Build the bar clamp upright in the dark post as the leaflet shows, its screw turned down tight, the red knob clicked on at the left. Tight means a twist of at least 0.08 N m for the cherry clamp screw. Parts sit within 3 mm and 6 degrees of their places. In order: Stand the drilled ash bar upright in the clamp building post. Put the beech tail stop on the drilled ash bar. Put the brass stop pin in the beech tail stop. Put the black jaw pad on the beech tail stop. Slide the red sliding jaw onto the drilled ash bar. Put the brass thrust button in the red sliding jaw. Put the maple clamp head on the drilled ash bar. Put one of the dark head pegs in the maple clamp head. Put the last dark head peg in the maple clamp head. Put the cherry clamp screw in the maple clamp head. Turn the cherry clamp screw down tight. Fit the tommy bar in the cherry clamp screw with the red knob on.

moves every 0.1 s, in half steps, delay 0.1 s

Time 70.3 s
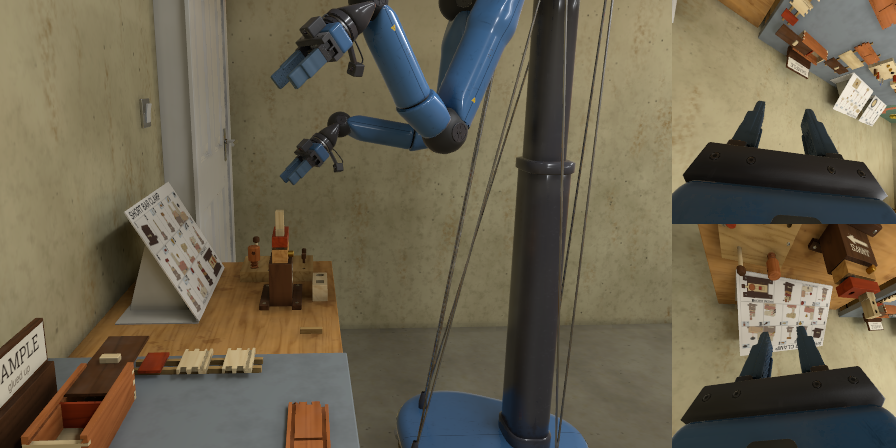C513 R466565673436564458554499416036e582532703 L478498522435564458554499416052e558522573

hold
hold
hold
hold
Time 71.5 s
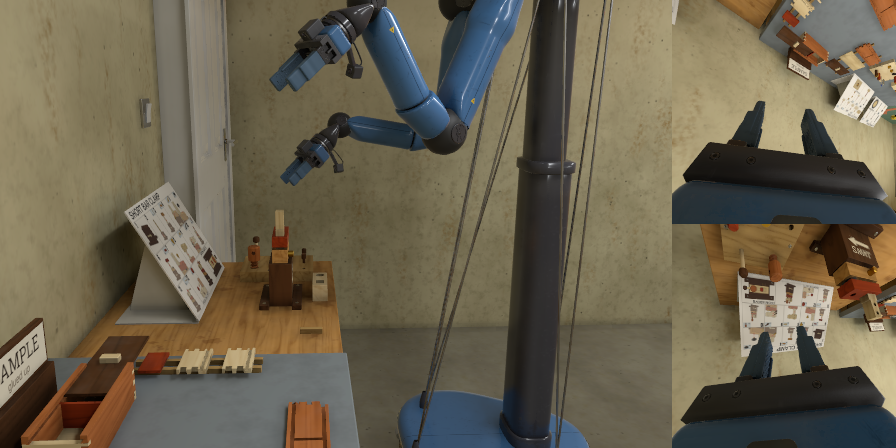C513 R465567673436564458554499416036e582533703 L477500522436564458554499416052e558524574

R500536500e500540500 L500538502e498540500
R498546500e500542500 L498546500e502544502
R498552500e500542500 L500552498e506546503
R500546500e500542500 L500548498e504544502
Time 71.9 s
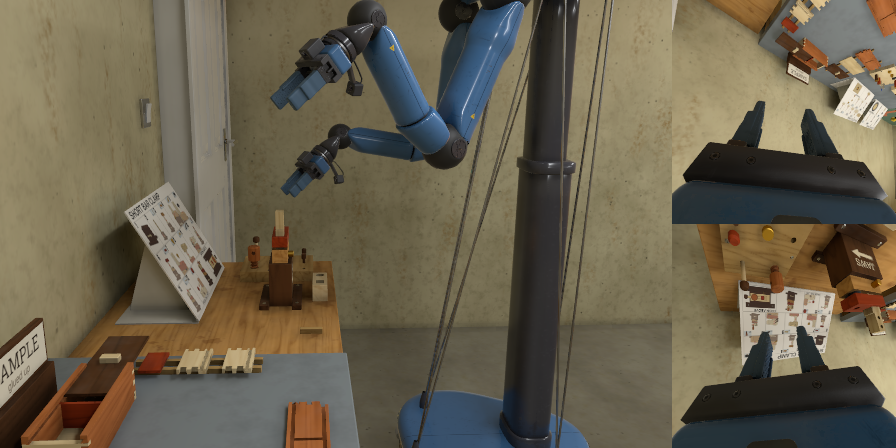C513 R465575673436565458554499416036e582540703 L477508522436564458554499416052e558531574

R502542500e500542500 L502544500e502542502
R502542500e500540500 L502540502e500542500
R500542500e500540500 L502540502e500540500
R500536500e500540500 L500536500e498538498
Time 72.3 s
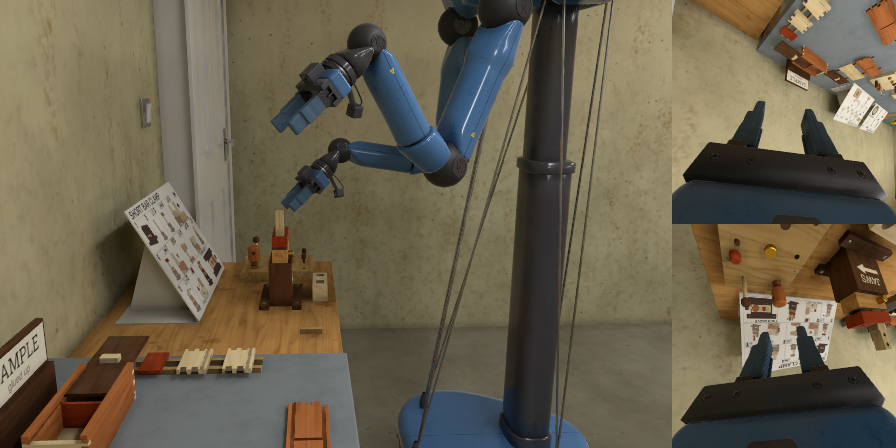C513 R465586673436564458554499416036e582551703 L477520522436564458554499416052e559542574

R500536500e500540500 L500536500e498538498
R500542500e500540500 L500540500e500540500
R500540500e500540500 L500540500e500540500
R500536502e500540500 L500538500e498540500
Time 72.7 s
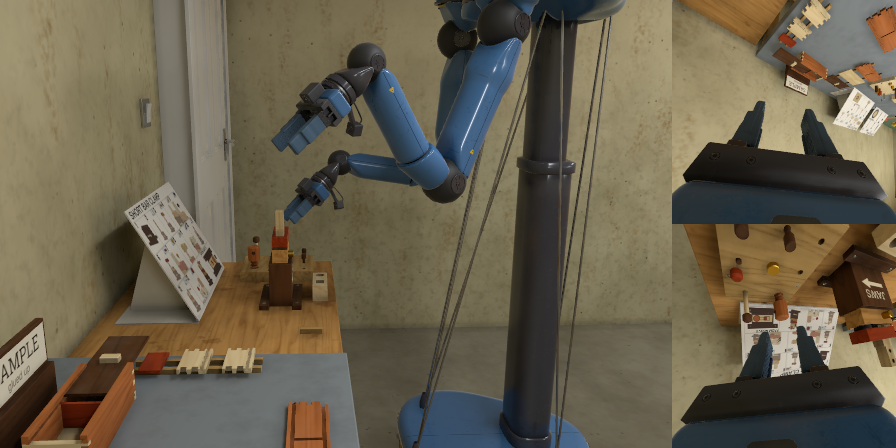C513 R465595673436564458554499416036e582560703 L477528522436564458554499416052e559551574

R500536502e500540500 L500538500e498540498
R500538500e500540500 L500538500e500540500
R500534500e500540500 L500534500e496538498
R500524500e500536500 L500522500e491532495
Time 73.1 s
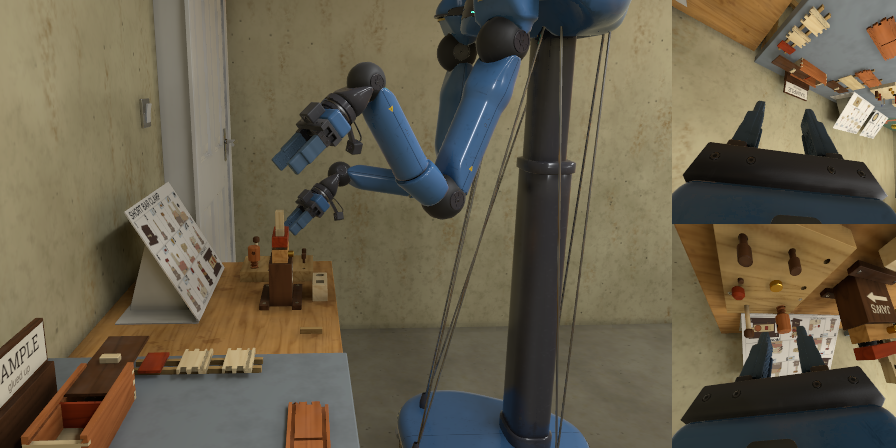C513 R465602673436564458554499416036e582567703 L477536522436564458554499416052e559558574

Re500520500 L502510500e494516497
hold
R502500500
hold
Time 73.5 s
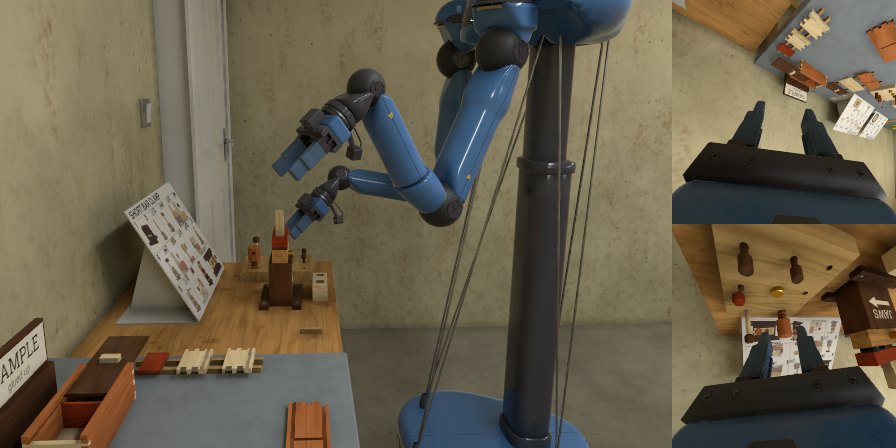C513 R465604673436564458554499416036e582571703 L477538522436564458554499416052e558562573

hold
R496516498
R492530497
R487542493
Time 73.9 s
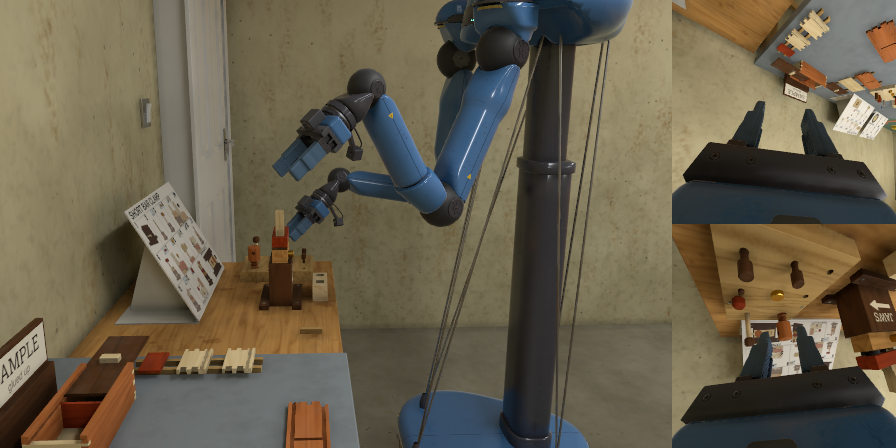C513 R464608673436565458554499416036e582571703 L477538522436564458554499416052e558562573

R487548493
R487550493502500502500
R487548493
R487534493
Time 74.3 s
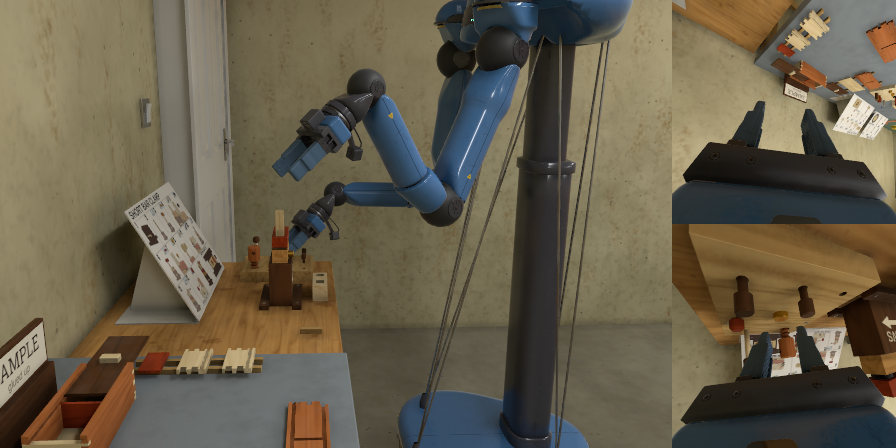C513 R461619671435564459554500416036e578571702 L477538522436564458554499416052e558562573

R489520495
R494512497
hold
R500500500
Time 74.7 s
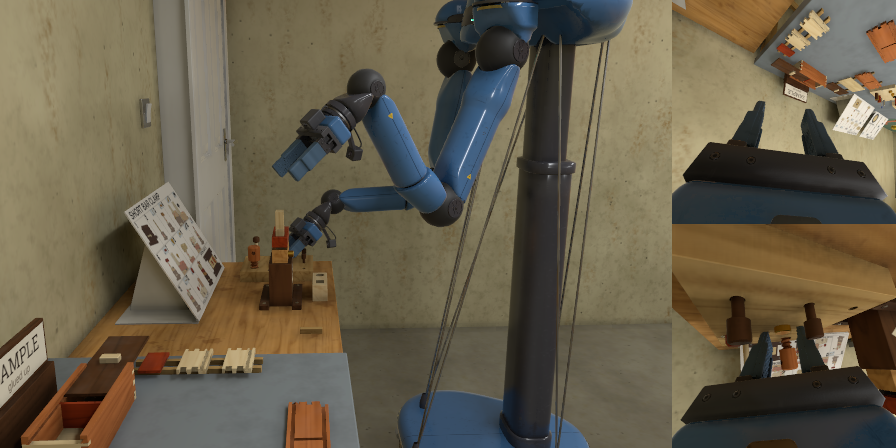C513 R459622670435564459554500416036e576571702 L477538522436564458554499416052e558562573

R500500500500500500464
hold
hold
hold
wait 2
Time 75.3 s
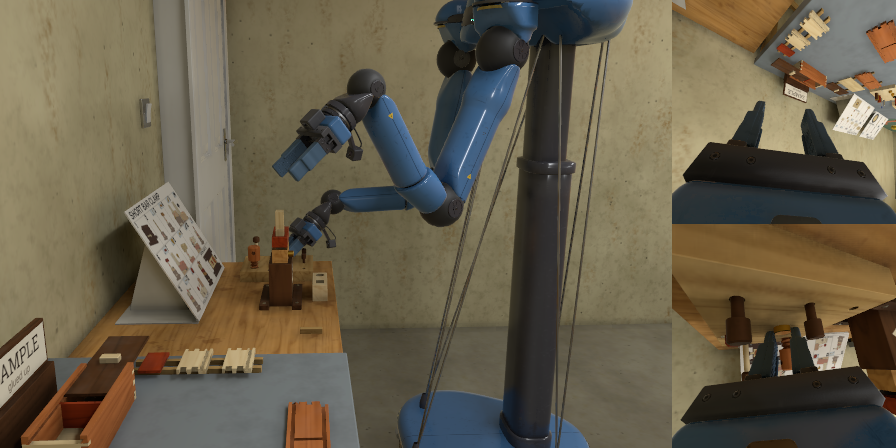C513 R459622670435564459554500416021e576571702 L477538522436564458554499416052e558562573

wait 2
R500494500
R500486500
R500474500
R500462498
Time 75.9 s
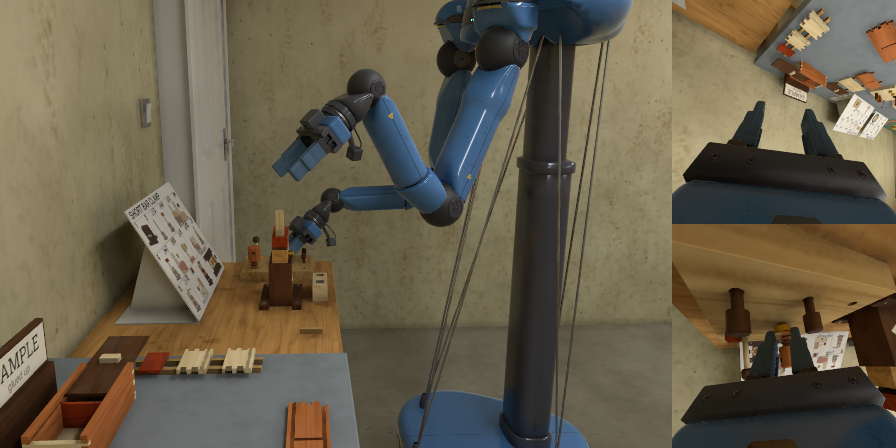C513 R459619670435564459554500416021e576571702 L477538522436564458554499416052e558562573

R501450490500498500500
R502438478500496500500
R502426460500494500500 L500500500
R503418445502492500500
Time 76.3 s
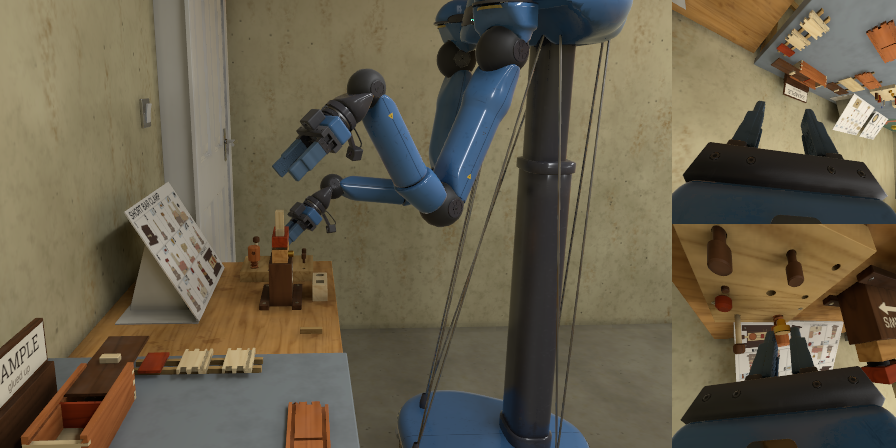C513 R460608667436564458555501417021e577571702 L477538522436564458554499416052e558562573

R506416435502488500500
R507418429500488500500
R507426423500488500500
R506434415500486500500
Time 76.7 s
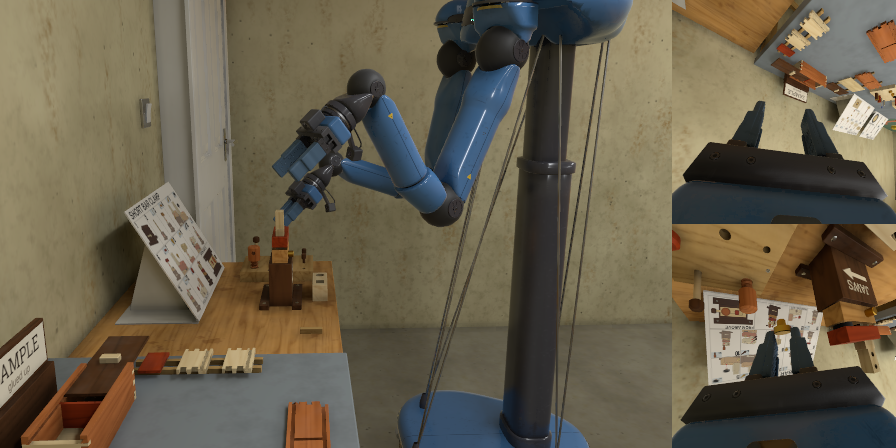C513 R461590652440565454562501421021e572570699 L477538522436564458554499416052e558562573

R508446409500484500500
R507460405502484500500
R508480413502486500500
R507498429500488498500
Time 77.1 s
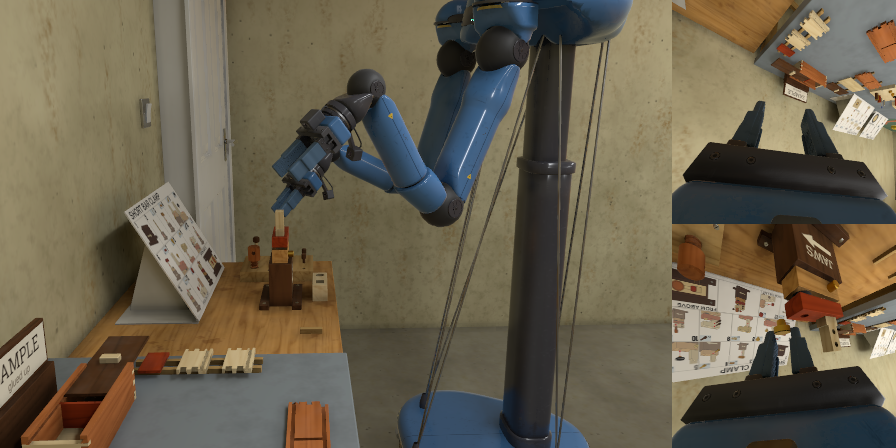C513 R463579629446566448571503430021e563568692 L477538522436564458554499416052e558562573

R504508455500492500500
R502508480500496500500
R501506494500498500500
hold
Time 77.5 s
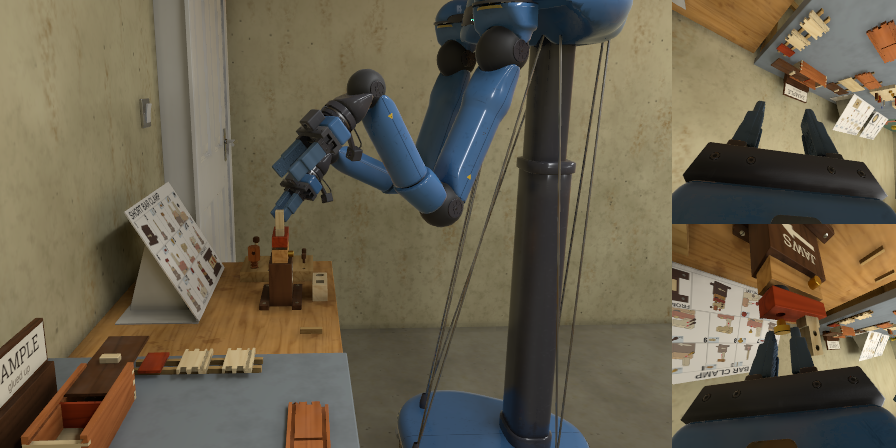C513 R463581623448566446574502433021e561567690 L477538522436564458554499416052e558562573

hold
hold
R502502502
R502506502
R500508502
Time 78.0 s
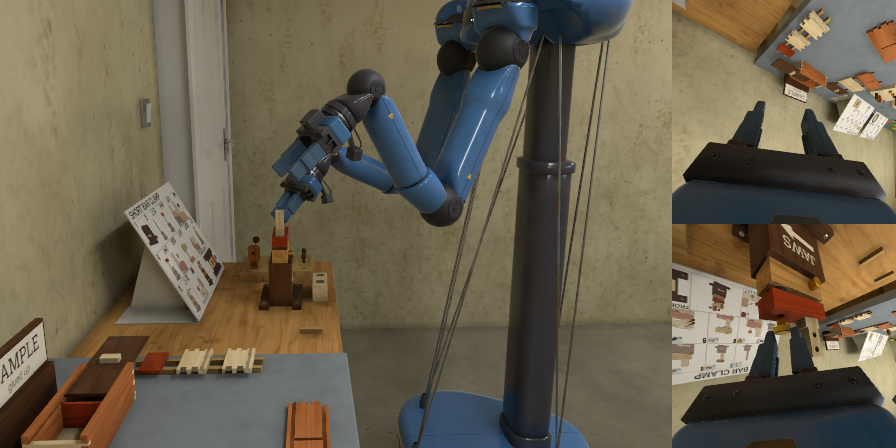C513 R463581623448566446574502433021e562567690 L477538522436564458554499416052e558562573

R500508502
R500508502
R500508500
R500508500
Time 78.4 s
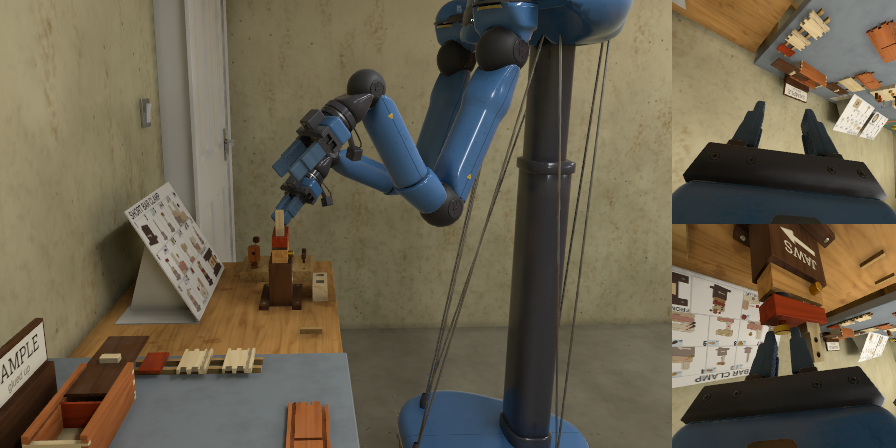C513 R463584623448566446574502433021e562567690 L477538522436564458554499416052e558562573

R502508500
R502506500
hold
R500500500
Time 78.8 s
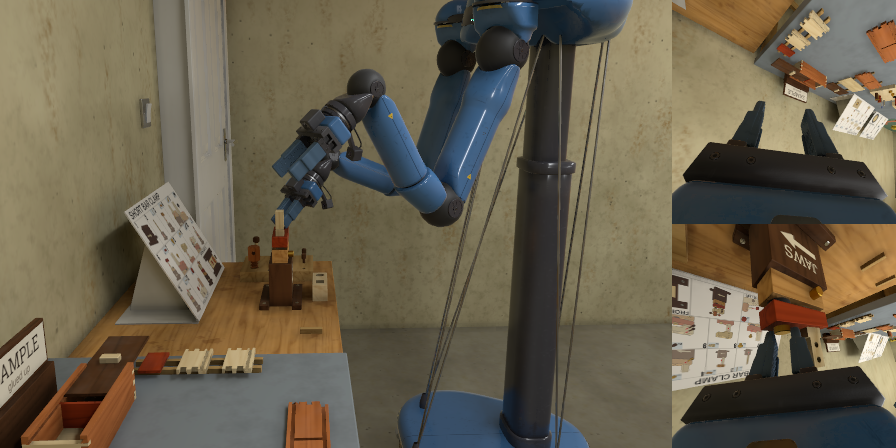C513 R463585623448566446574502433021e562567690 L477538522436564458554499416052e558562573

hold
hold
R500500500500500500515
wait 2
R502500502
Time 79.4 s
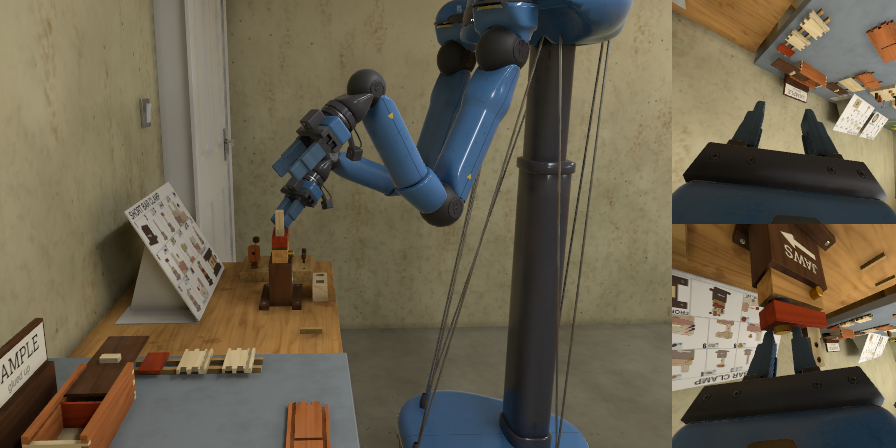C513 R463585623448566446574502433036e562567690 L477538522436564458554499416052e558562573

R504494504
R509486507
R521476512
R536474515500496500500
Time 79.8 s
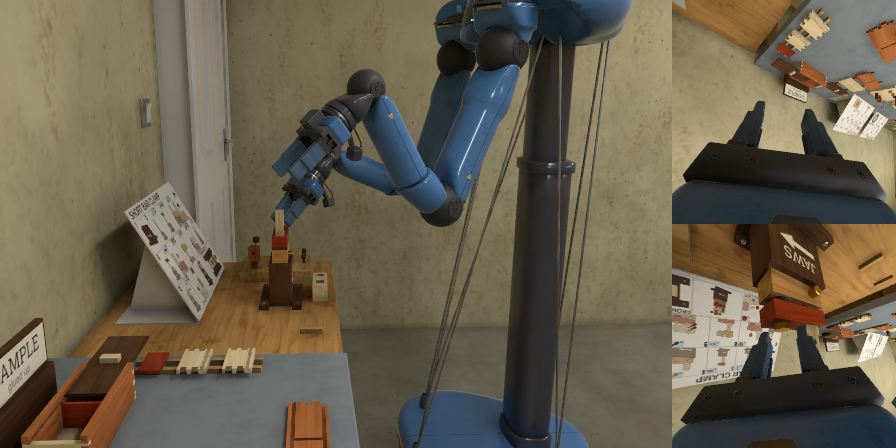C513 R465583624448566446574502433036e563568691 L477538522436564458554499416052e558562573

R559490509500484500500
R579512503498472500500
R586542496498458500500
R583566490498448498500
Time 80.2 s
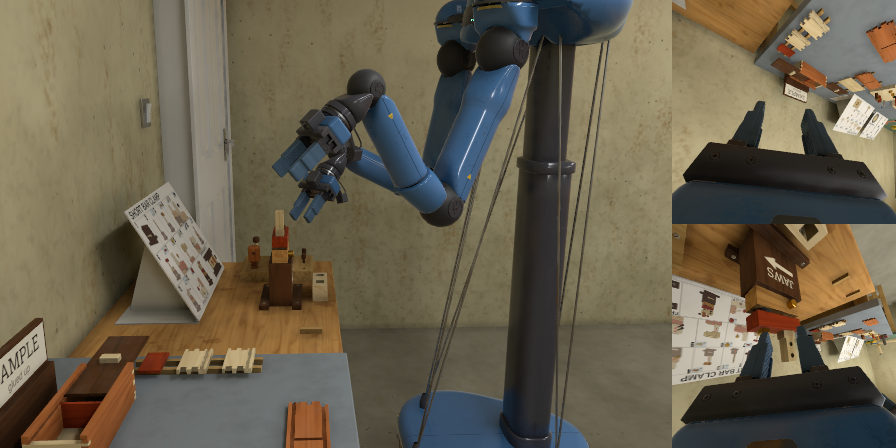C513 R482585626460566436586502449036e574570696 L477538522436564458554499416052e558562573

R567586488498444498500
R543598490498444498524
R517600490498450498500
R497590492498458498500
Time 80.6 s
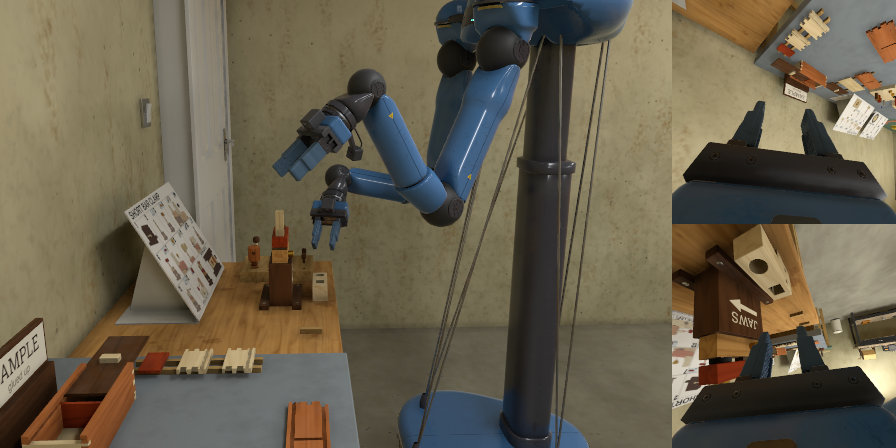C513 R492605623490565424599500488036e572570697 L477538522436564458554499416052e558562573

R489566495500472500500
R488542497502484500500
R494518501502492500500
R498504502
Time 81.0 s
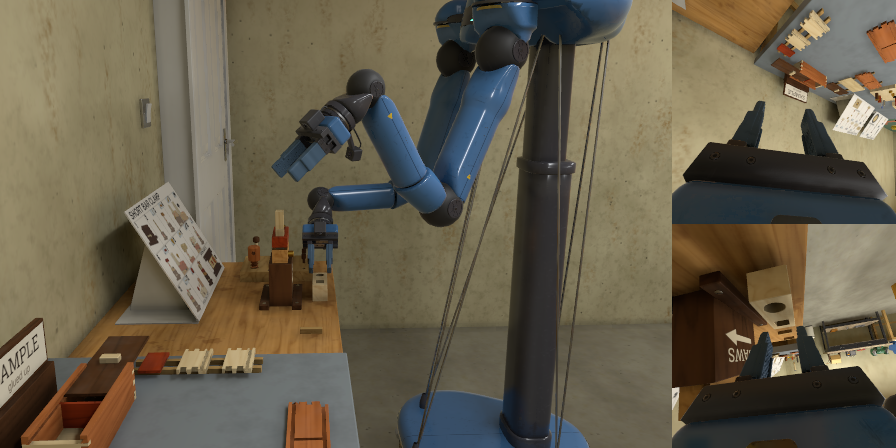C513 R490616622502564424600500503036e564568694 L477538522436564458554499416052e558562573

hold
hold
hold
hold
R502504496
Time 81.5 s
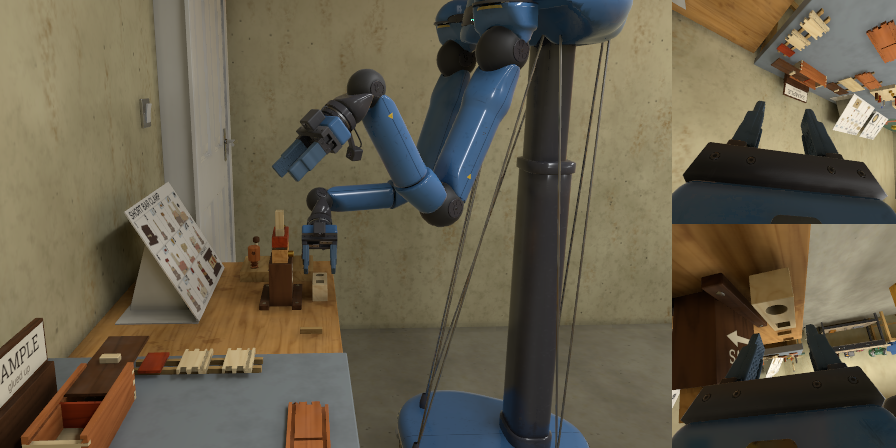C513 R489616623502565424600500503060e563568694 L477538522436564458554499416052e558562573

R501508494
R501512494
R501514492
R501514492
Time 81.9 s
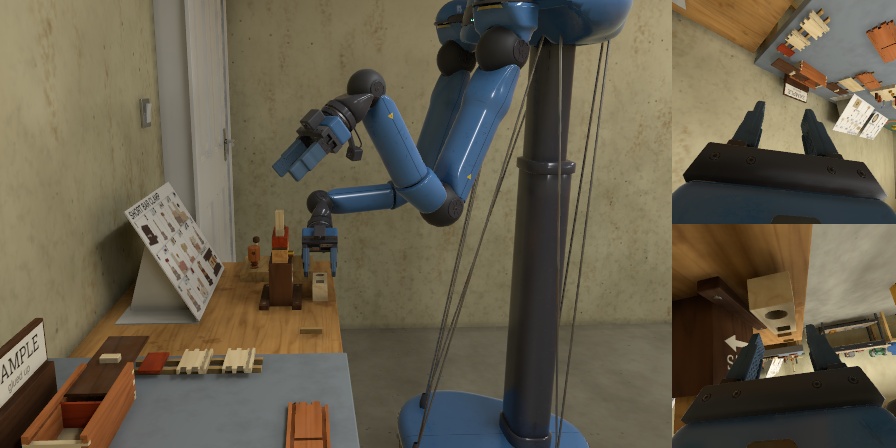C513 R490619621502565424600500503060e562568694 L477538522436564458554499416052e558562573

R499516492
R499516492
R501514492
R501510492
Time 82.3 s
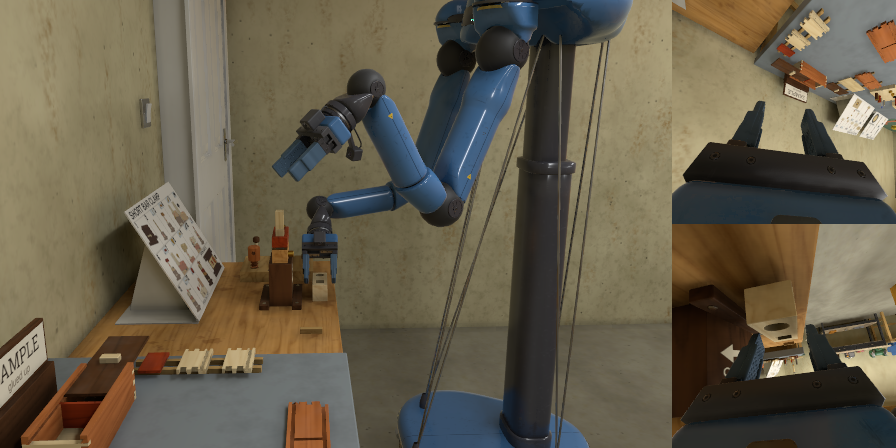C513 R490622619502565424600500503060e561567693 L477538522436564458554499416052e558562573

R499510494
hold
hold
hold
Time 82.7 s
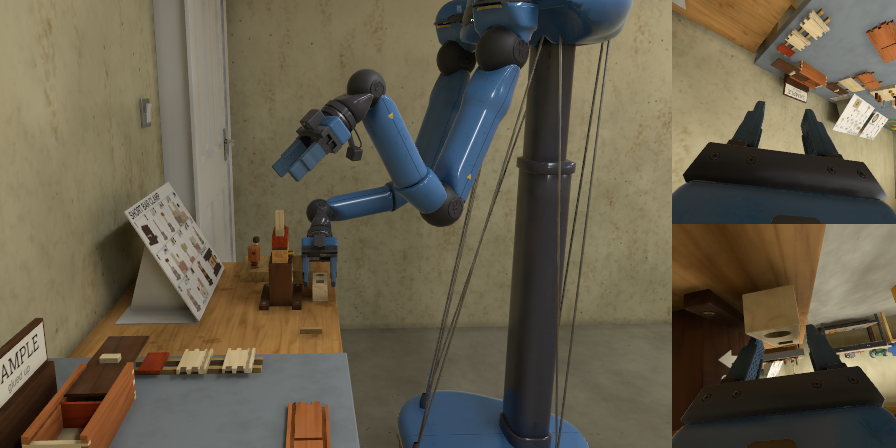C513 R490623618502565424600500503060e560567692 L477538522436564458554499416052e558562573

R502500500500500500464
hold
hold
hold
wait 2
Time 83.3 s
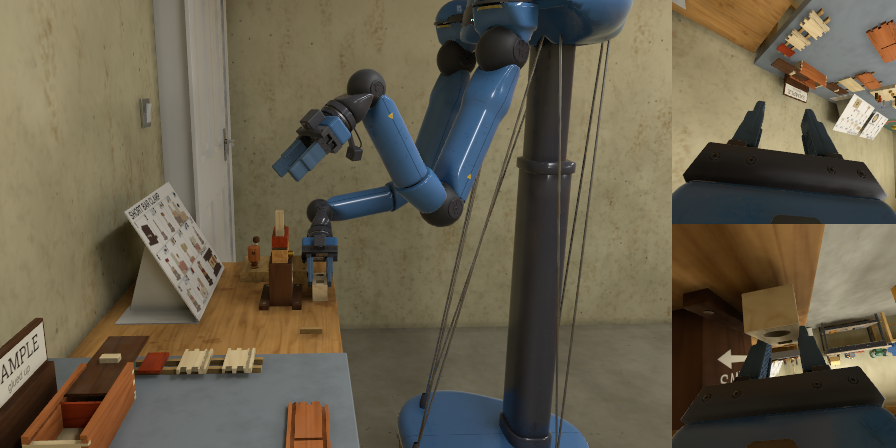C513 R490623618502565424600500503038e561567692 L477538522436564458554499416052e558562573

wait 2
R500490500
R500476500
R498450498
R496426498
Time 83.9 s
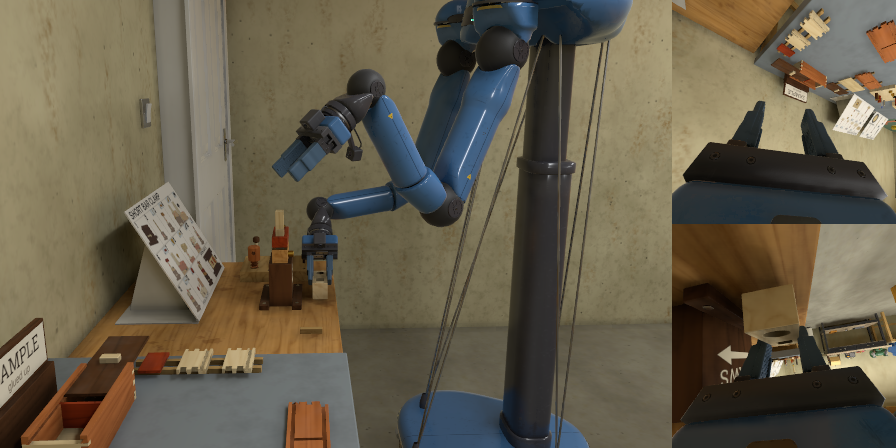C513 R490620618502565424600500503038e562567693 L477538522436564458554499416052e558562573

R492408497
R489398495
R486392495
R484392496
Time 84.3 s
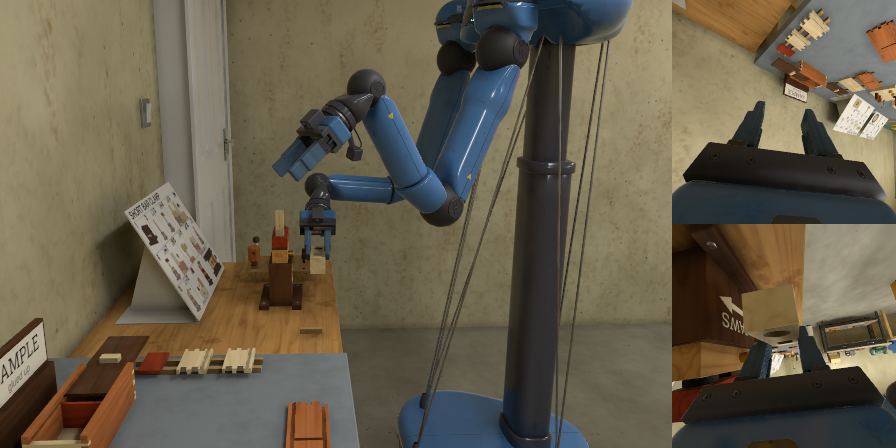C513 R488599618502565424600500503038e560567692 L477538522436564458554499416052e558562573

R483394494
R481394492
R475394492
R467400491500498500500
